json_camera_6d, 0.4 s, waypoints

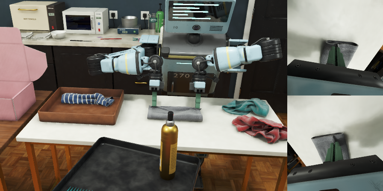R 53 41 1406, -3 99 12, 10 -12 99, 3. L 265 51 1386, -4 99 12, -9 12 -99, 3. Base. Camera 1477, 1 -90 -43
{"right": {"position": [0.053, 0.041, 1.406], "rotation": [-0.995, -0.044, 0.095, 0.099, -0.115, 0.988], "gripper": 0.003}, "left": {"position": [0.265, 0.051, 1.386], "rotation": [0.995, 0.052, -0.084, -0.090, 0.117, -0.989], "gripper": 0.003}, "base": [0.000, 0.000, 0.000]}

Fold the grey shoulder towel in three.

{"right": {"position": [0.053, 0.042, 1.408], "rotation": [-0.994, -0.045, 0.096, 0.100, -0.106, 0.989], "gripper": 0.003}, "left": {"position": [0.264, 0.051, 1.388], "rotation": [0.995, 0.050, -0.088, -0.093, 0.106, -0.990], "gripper": 0.003}, "base": [0.000, 0.000, 0.000]}
